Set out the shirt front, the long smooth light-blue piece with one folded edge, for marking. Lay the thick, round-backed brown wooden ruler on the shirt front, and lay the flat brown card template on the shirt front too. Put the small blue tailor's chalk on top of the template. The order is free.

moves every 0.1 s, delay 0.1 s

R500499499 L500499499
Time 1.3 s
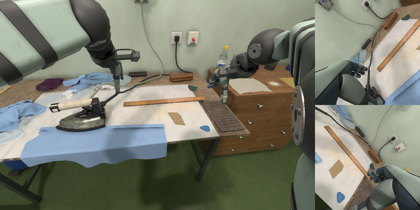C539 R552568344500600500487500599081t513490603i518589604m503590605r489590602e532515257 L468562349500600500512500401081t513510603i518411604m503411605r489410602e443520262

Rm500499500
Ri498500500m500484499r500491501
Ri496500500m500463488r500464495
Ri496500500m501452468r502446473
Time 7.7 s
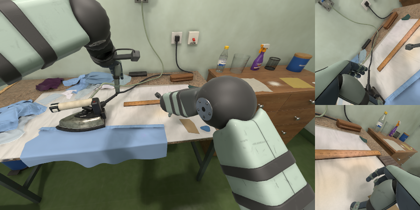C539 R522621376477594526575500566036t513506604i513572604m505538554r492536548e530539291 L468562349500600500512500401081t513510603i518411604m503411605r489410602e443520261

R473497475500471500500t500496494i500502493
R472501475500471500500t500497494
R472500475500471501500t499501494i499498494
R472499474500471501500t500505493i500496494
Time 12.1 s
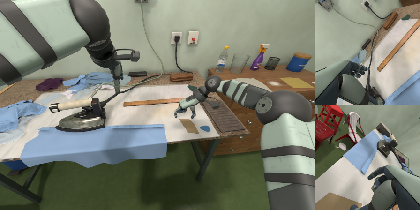C539 R535616364497600498400497491044t513501600i512578601m505537562r492534555e572557304 L468562349499600500512500401081t513510603i518411604m503411605r489410602e443520261

R519509501502482498500
R513508500502489498500
hold
hold
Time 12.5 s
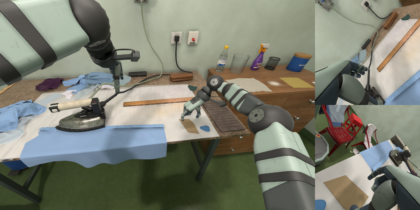C539 R541619365500600500404500474044t513501600i512578601m505537562r492534555e573566306 L468562349499600500512500401081t513510603i518411604m503411605r489410602e442520261

hold
R499499498
hold
hold
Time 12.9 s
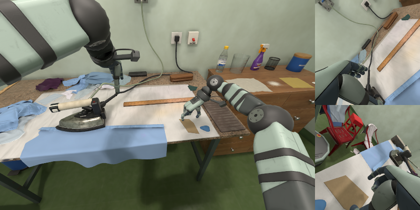C539 R541619365500600500404500474044t513501600i512578601m505537562r492534555e573566306 L468562349499600500512500401081t513510603i518411604m503411605r489410602e443520261

R499499497
R498498496
hold
R499499498
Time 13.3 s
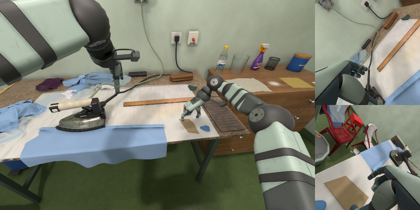C539 R541619364500600500404500474044t513501600i512578601m505537562r492534555e573566306 L468562349499600500512500401081t513510603i518411604m503411605r489410602e443520261

hold
R500501498t500499501i500500501
R501508498
R502515498
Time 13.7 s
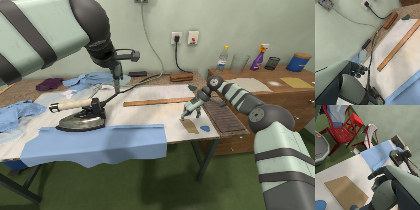C539 R541621364500600500404500474045t513500601i512579602m505537562r492534555e573566306 L468562349499600500512500401081t513510603i518411604m503411605r489410602e443520261

R502517498
R501516498500500500500
R499514498
R499511498
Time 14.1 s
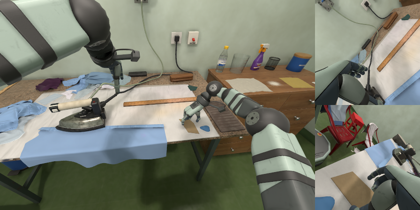C539 R542627364500600500404500474045t513500601i512578602m505537562r492534555e573569307 L468562349499600500512500401081t513510603i518411604m503411605r489410602e443520261

R499508498
R499506498
R499504498
Rt499500500i500501500
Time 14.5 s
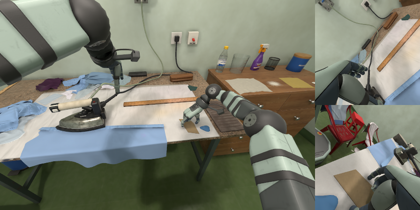C539 R542630365500600501404500474045t513500601i512578602m505537562r492534555e573571307 L468562349499600500512500401081t513510603i518411604m503411605r489410602e443520262

hold
Rt498500500
Rt500502497i500499497
R500507498t500505494i500496494
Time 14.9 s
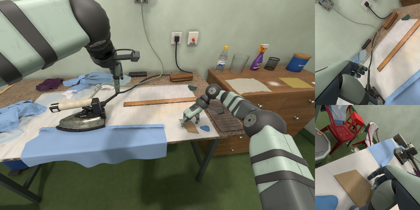C539 R542630365500600501404500474045t513500601i512578602m505537562r492534555e573572308 L468562349499600500512500401081t513510603i518411604m503411605r489410602e443520262

R499509498i500495494
R499508498t500507494i500494494
Rt500506495i500494495
Rt500506495i500494496
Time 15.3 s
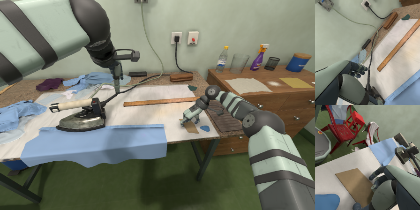C539 R542632365500600501404500474036t512506593i512573594m505537562r492534555e573572308 L468562349499600500512500401081t513510603i518411604m503411605r489410602e443520262

Rt501505497i501494498
R499501497t500502500i500497500
Rt500504500i501494500m500500498r500500498
Ri501493500m500500497
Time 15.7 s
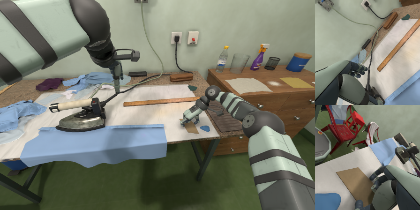C539 R542632365500600500403500474034t513508592i512572592m505537562r492534555e573572307 L468562349499600500512500401081t513510603i518411604m503411605r489410602e443520261

Rt500505500r500500497
R499500497m500500497
R499495497500501500500m500500497r500500498
R499488497500502500500
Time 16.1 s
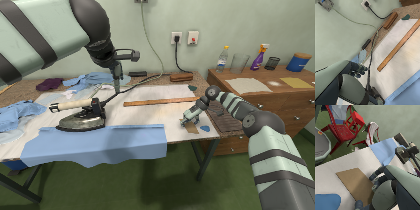C539 R542632365500600500403500474034t513508592i513572593m505537559r492534553e573572307 L468562349499600500512500401081t513510603i518411604m503411605r489410602e443520261

R498476498500504500500m500500497r500500498
R494471496500508500500
R484474493500517500500
R475481490500525500500m500500498r500501498
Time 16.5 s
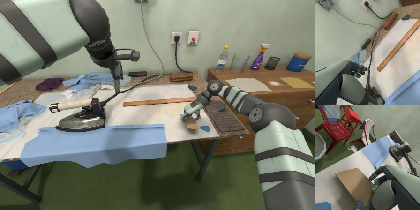C539 R539622363500600500401500488034t513508593i513572593m505537556r492534550e571559304 L468562349499600500512500401081t513510603i518411604m503411605r489410602e442520261

R472489489500528500500
R471495488500529500500
R471499489500529500500
R471500489501530500500
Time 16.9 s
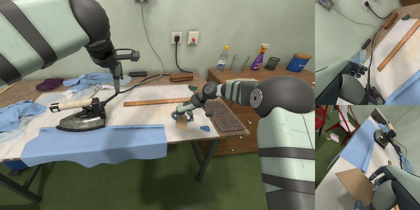C539 R529619360500600499403500526034t513508593i513572593m505537554r492535549e561542298 L468562349500600500512500401081t513510603i518411604m503411605r489410602e443520261

R470500489501529500500
R470500488500529500500
R470500488500529500500
R470500489500529499500e465488477
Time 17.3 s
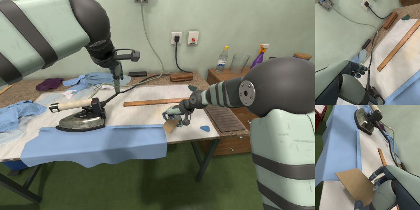C539 R516619355500600500424500565034t513508593i513572593m505537554r492535549e545530288 L468562349499600500512500401081t513510603i518411604m503411605r489410602e443520261

R470500489500529499500e474491480
R471500489501529500500e483493484
R471500489501529500500e485497489
R472501490500528500500e484502494
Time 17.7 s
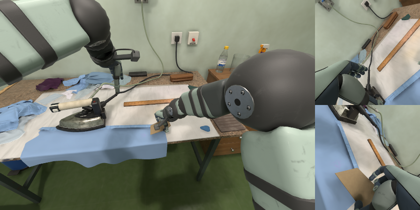C539 R501620350500600500463500593034t513508593i513572593m505537554r492535549e532525277 L468562349499600500512500401081t513510603i518411604m503411605r489410602e443520262

R474507491500526500500e482509501
R478514492501523500500e482514508
R487518495501515500500e489515514
R494519497500508500500e496515516
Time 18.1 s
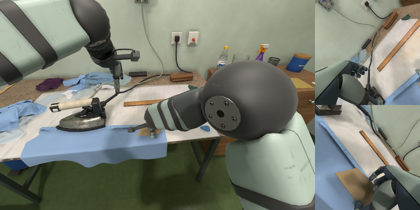C539 R492624347500600500493500600034t513508593i513572593m505537554r492535549e527528278 L468562349500600500512500401081t513510603i518411604m503411605r489410602e443520262

R500515499e500512514
R501512499500501500500e502510512
R501509499e502508510
R501507499e502507509
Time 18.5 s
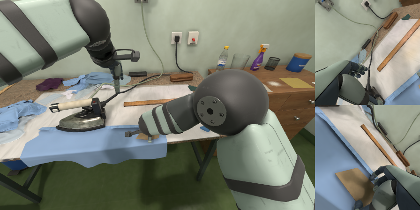C539 R491631347500600500498500600034t513508593i513572593m505537554r492535549e526533283 L468563349500600500512500401081t513510603i518411604m503411605r489410602e443520261

Re502504505
R501501499
hold
hold
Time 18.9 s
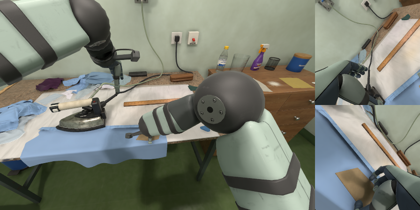C539 R492632347500600500498500600034t513508593i513572593m505537554r492535549e527534285 L468562349500600500512500401081t513510603i518411604m503411605r489410602e443520261

hold
hold
hold
R501499500
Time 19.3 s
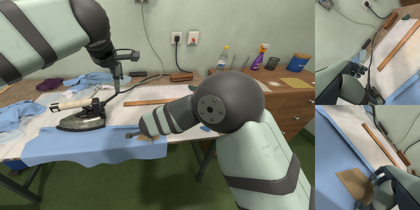C539 R492632347500600500497500600034t513508593i513572593m505537554r492535549e527534285 L468562349500600500512500401081t513510603i518411604m503411605r489410602e443520261

hold
hold
R501499499t499505499r500501499
R501497499t499502500i500497500
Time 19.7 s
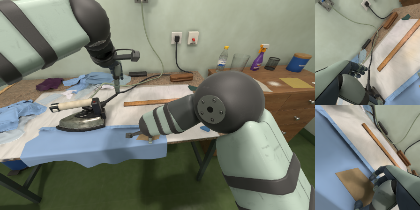C539 R492632347500600500497500600034t513508593i513572593m505537554r492535549e527534285 L468562349500600500512500401081t513510603i518411604m503411605r489410602e443520261

R501495499t500499500i500500501r500499500
R500495499t501499501i500501501r500499501
R500496499t502498501i500501501
R500497499t500497503i500503503m500500502r500500502
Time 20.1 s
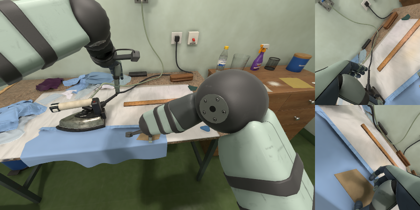C539 R492631347500600500497500600035t513507593i513572594m505537554r492535549e527533285 L468562349500600500512500401081t513510603i518411604m503411605r489410602e443520262

Rt499496505i500504506m500500505r500499504
R501499499m500499506r500499505
Rm500500505r500499504
R501498499m500500504r500500503
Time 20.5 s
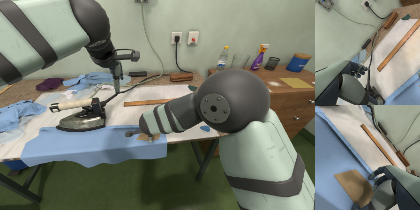C539 R492630347500600500497500600041t513503598i513577599m505536559r492534553e528533285 L468562349500600500512500401081t513510603i518411604m503411605r489410602e443520261

R500492499
R500485499
R503475499500498500500
R509470500500497500500
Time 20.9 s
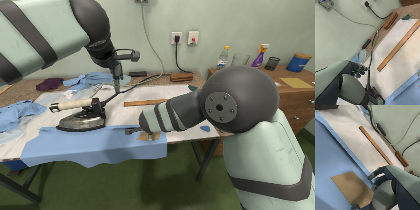C539 R492626347500600500497500600041t513503598i513576600m505537562r492534555e528531283 L468562349500600500512500401081t513510603i518411604m503411605r489410602e443520261

R526475503500495500500
R543484505500493500500
R553491507500492500500
R555496508500492500500
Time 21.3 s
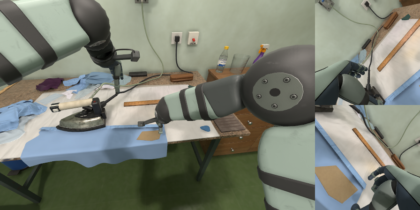C539 R505616349500600500488500599041t513503598i513576600m505537562r492534555e540525280 L468562349500600500512500401081t513510603i518411604m503411605r489410602e443520262

R553498507500492500500
R553498507500492500500
R553498507500493500500
R553498507500493500500
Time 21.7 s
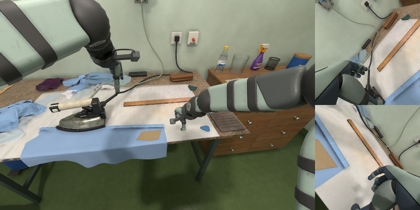C539 R529615353500600500477500597041t513503598i513576600m505537562r492534555e560523280 L468562349500600500512500401081t513510603i518411604m503411605r489410602e443520262

R553498507500492500500
R551499507499492500500
R543501506500494500500
R535505504500495500500
